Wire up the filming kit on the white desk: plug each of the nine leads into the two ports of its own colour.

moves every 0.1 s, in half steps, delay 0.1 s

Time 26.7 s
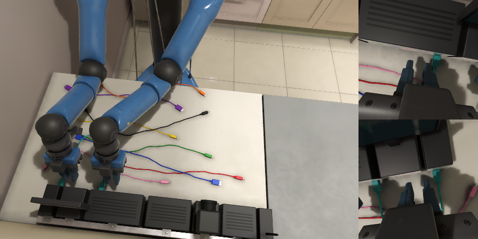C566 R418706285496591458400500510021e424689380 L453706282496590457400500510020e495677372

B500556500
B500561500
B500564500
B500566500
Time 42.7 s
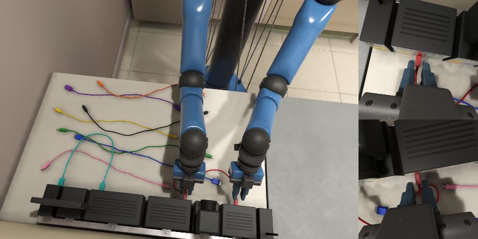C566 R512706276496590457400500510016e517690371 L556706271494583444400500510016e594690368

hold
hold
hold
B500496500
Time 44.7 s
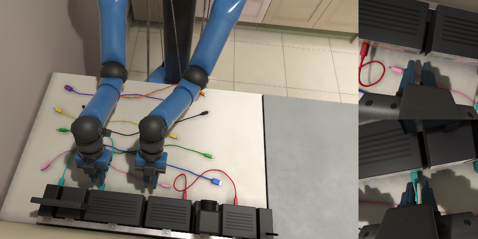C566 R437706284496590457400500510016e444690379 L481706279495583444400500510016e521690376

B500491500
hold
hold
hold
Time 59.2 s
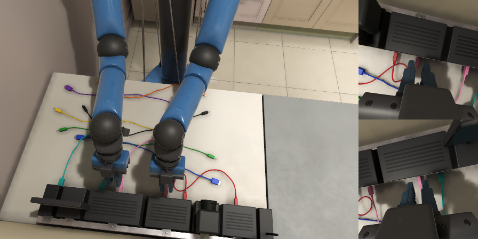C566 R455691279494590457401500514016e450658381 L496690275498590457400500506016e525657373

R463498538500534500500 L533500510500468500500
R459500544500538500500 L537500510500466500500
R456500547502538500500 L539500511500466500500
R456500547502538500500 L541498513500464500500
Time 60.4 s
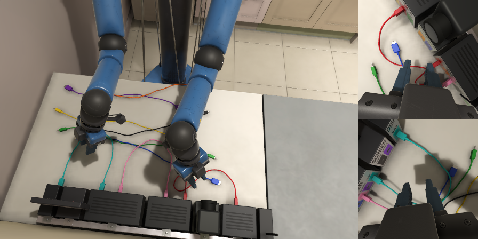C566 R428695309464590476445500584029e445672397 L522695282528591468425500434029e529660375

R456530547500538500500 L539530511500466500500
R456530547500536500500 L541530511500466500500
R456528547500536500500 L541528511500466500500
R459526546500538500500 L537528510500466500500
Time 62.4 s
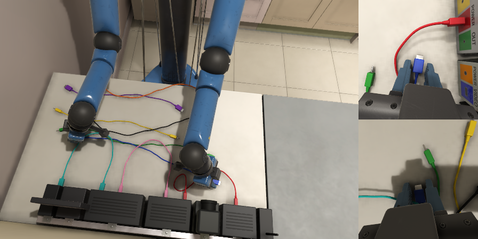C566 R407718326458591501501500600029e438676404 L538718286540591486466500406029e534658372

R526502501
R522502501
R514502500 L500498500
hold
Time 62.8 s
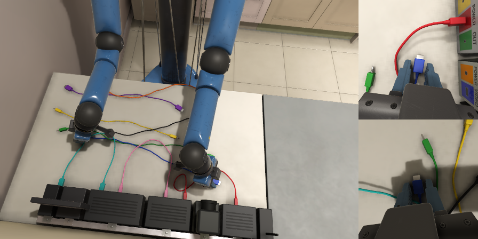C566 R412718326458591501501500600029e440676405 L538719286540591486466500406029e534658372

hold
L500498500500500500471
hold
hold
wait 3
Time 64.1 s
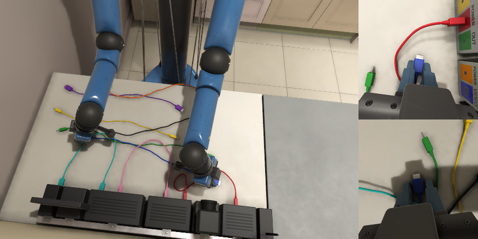C566 R412719326458591501501500600029e440676404 L538718286540591486466500406017e534658372

hold
hold
hold
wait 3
R500494502498496500500 L500496500500502500500
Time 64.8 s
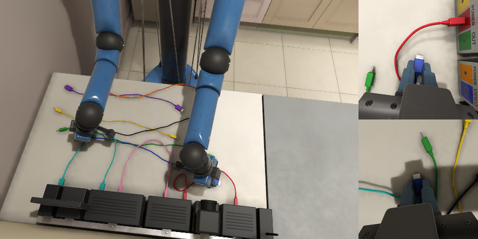C566 R412719326458591501502500600018e440676404 L538718286540591486466500406017e534658372

R495486506498492500500 L500486502500504500500
R494478515500486500500 L500476502500510500500
R499472530502480502500 L498468502500518500500
R507472547500474502500 L498468504500524500500
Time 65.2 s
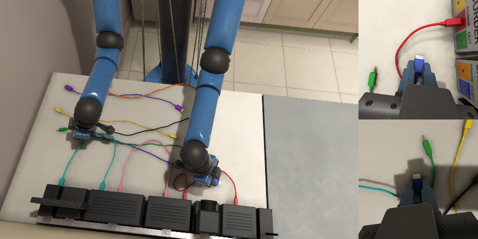C566 R412716327458591498495500600018e440678407 L538716286539591484462500407017e534660373

R517478562500470504500 L499470506500530500500
R525482561499468506500 L501476508500534500500
R529484546500468504500 L499482506500534500500
R541484525500468504500 L498486502500534500500
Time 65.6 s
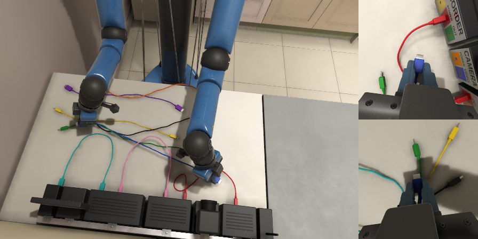C566 R415711339457590487473501596018e441684422 L538709287534591476443500418017e536665378

R560484503500466504500 L496490502500532500500
R580482491500466502500 L496492502500530500500
R596480487500466500500 L496492502500528500500
R598482485500466500500 L494492501500528500500
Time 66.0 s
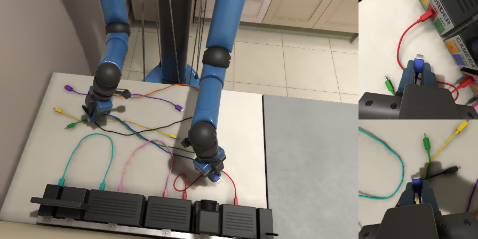C566 R428707341460588476449500586018e444685429 L537707288527591468424500435017e538669383

R590486486500464500500 L494496503498528500500
R581490479500464500500 L492498501498528500500
R569492464500464498500 L490500499500528500500
R561494445500464498500 L489498495500528500500
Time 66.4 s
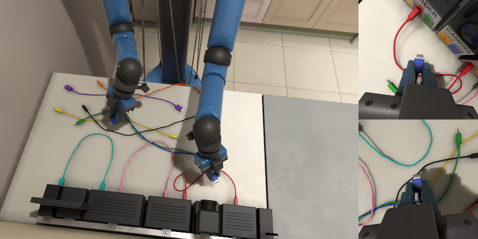C566 R449704337467588466428499569018e448685427 L535706288520590462412500453017e539671386

R555496428500466498500 L489500493500528500500
R548496419502466498500 L487500492500526500500
R538496414502466498500 L487500492500526500500
R528498411500466498500 L485500490500528500500
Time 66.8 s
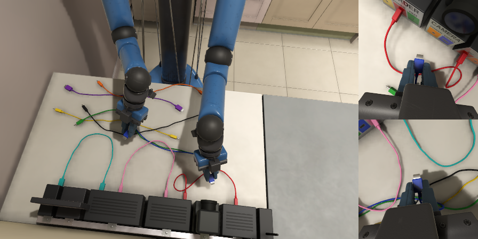C566 R461703322478589460412499547018e452681416 L533706287511591459404500473017e540672387

R520504410500466498500 L485502488500528500500
R512514409500468498500 L484508484500528500500
R507524406500472498500 L484514478500526500500
R500530409500478500500 L485516472500522502500
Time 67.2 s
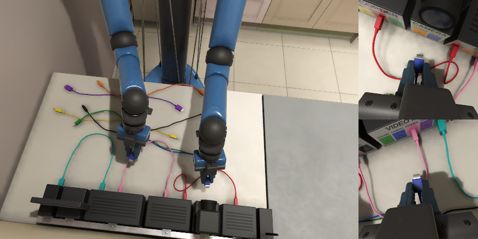C566 R466704302490590457403500523018e453674402 L529707284502591458400500495017e541671386

R495532417502484500500 L486522468500518502500
R491530435502490498500 L490520469498512500500
R491522457 L493516477498506500500
R492514479 L495508487
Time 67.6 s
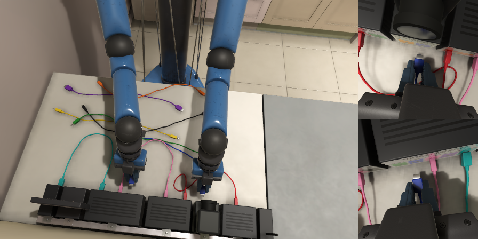C566 R466711284496590458400500510018e453663387 L526711277496590457400500509017e541668381

R497504494 L498502496
hold
hold
hold
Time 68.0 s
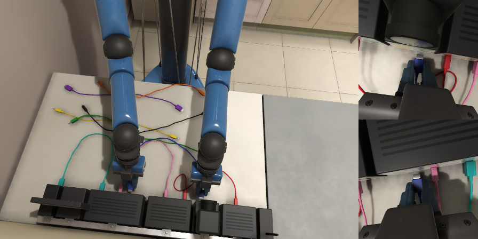C566 R465713281496590457400500510018e453661385 L526713275496590457400500510017e540666379

hold
hold
R498500498 L501500494
R497500494 L500500486
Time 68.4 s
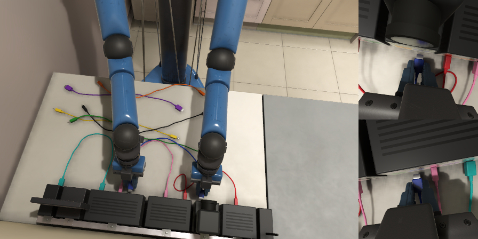C566 R465713281496590457400500510018e453661385 L526713275496590457400500509017e540666379

R497500490 L498498482
R499500490 L498498482
R499500488 L500498482
R498498484 L498498480
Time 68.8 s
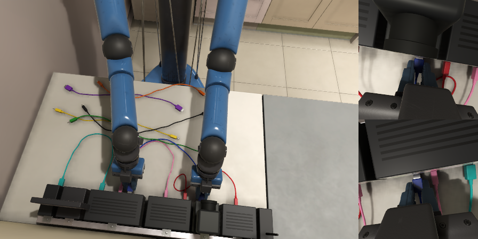C566 R465713279496590457400500510018e453659383 L525713272496591458400500509017e540663376

R498498480 L499498476
R497498475 L499498472
R497498470 L499500472
R496498467 L499500472494500501500
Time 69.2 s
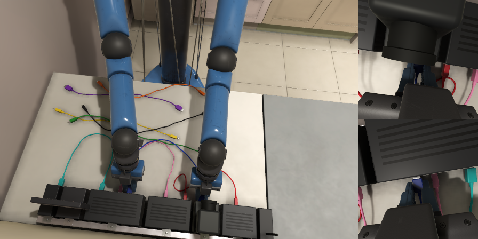C566 R465713278496591459400500510018e453655379 L525713271496591459400500510017e540660373

R497498473496500502500
R497498475 L499500476
R499500490 L499500490
R500500504 L501500506
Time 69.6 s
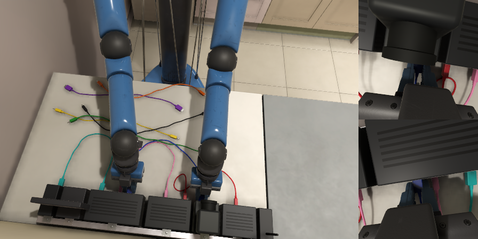C566 R464713277496591460400500509018e453653378 L525713271496591459401500510017e540660373

R499498508 L501498508
R499498506
hold
hold
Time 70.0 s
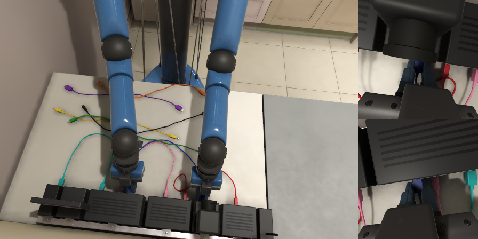C566 R464713277496590457400500509018e453658381 L525713271495590457400500510017e540664376

R500496504500500500500 B500500500
hold
hold
hold
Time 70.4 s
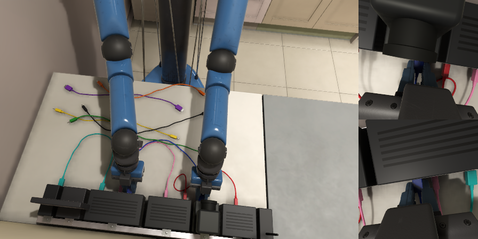C566 R464713277496590457400500509018e453658381 L525713271495590457400500510017e540664376

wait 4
R500498502500500500510 L500498504500500500510
R500498502500500500506 L500498504500500500506
hold
hold
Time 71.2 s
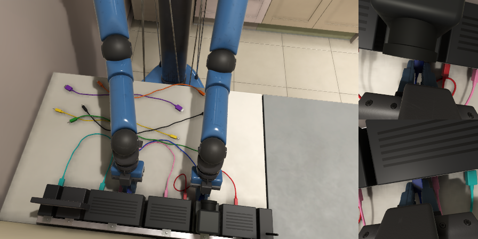C566 R464713277496590457400500509018e453657381 L525713271495590457400500510017e540664376

hold
hold
R500496502 L500496500
R502482504 L502482502
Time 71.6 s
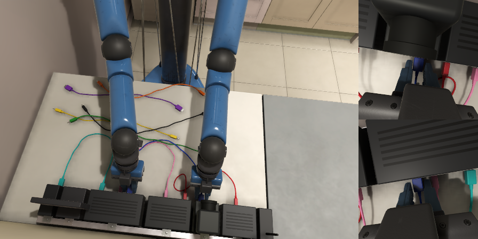C566 R464713277496590457400500509024e453657381 L525712272495590457400500510023e540664376

R499470506500502500500 L502470504500498500500
R495470511500504500500 L503472508502494500500
R484478520500510500497 L505480511502488500497
R466488536500518500500 L506488519500476500500
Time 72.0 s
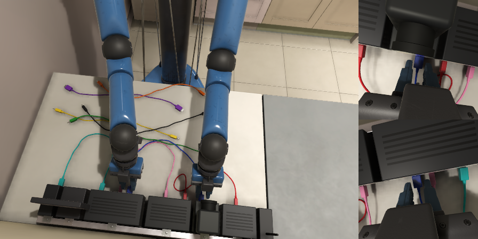C566 R463707279495590457401500512024e453659382 L526707273497590457400499506023e540664376

R449496555502526500500 L511496529500466498500
R436500567502530500500 L514500536500464498500
R431500573500530500500 L516500538500462500500
R429500574500528500500 L516498540500462500500
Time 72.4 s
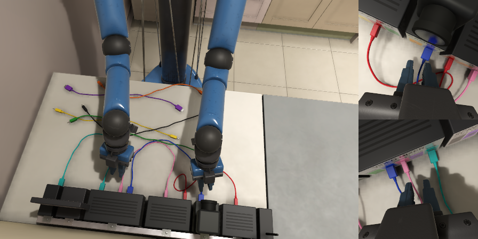C566 R452706292487591460405500531021e450668392 L529706279508590458402500481020e539668380

R429500574500530500500 L516498540500462500500
R429502574502530502500 L516502540500462500500
R429504574502530502500 L516502538500462500500
R431504575500530500500 L516502538502462500500
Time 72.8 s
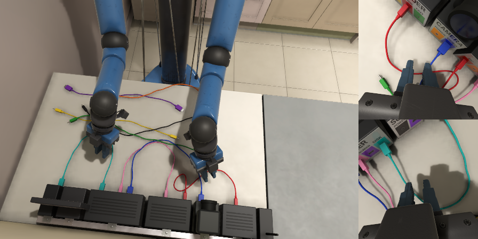C566 R436707308478590463414500551021e445676405 L532707288520590462412499453020e538671386

R431502575500530500500 L516502540502462500500
R429502574502530500500 L516502540500464500500
R429502574502530500500 L516502540500464498500
R431504575500528500500 L516502538500462498500
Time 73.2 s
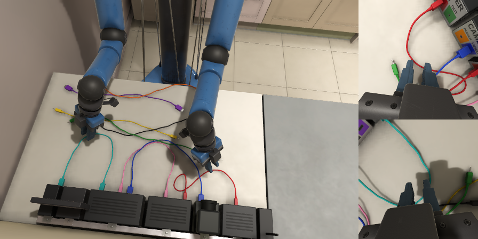C566 R421707325471591469428500570021e441682417 L536707297529590469429499430020e537674390

R431504575500528502500 L516504538502462500500
R433502571502530502500 L516502538502462500500
R443502562502528500500 L514500534500464500500
R459502546500522500500 L509502523500472500500
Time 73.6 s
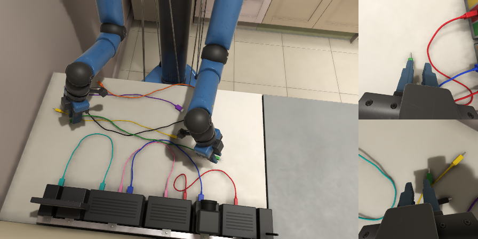C566 R406708342465591477445500584021e439685427 L539708305537591480452500412020e537675392

R475500527500516500500 L507502513500480500500
R488500513 L503500506
L500500502500498500500
L500500500
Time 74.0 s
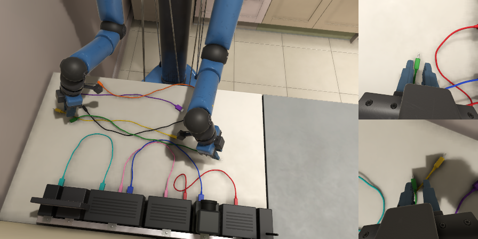C566 R401708347463591480454500589021e438686431 L541708308539591484464500407020e537675392

hold
R500500498 L500500500
R505500491 L498508500
R510500483 L498518500500498500500
R510506483 L500534500
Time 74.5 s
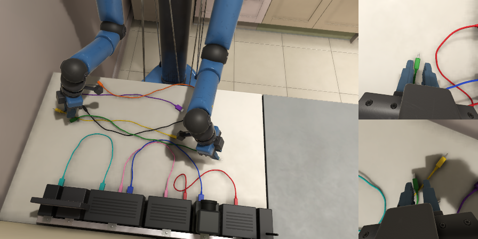C566 R402708345463591480453500589021e438685430 L540709308539591485464500407020e537675392

R507514489 L500544502
R503530494 L500538502
R500540498 L500524502
R500536502 L500510502
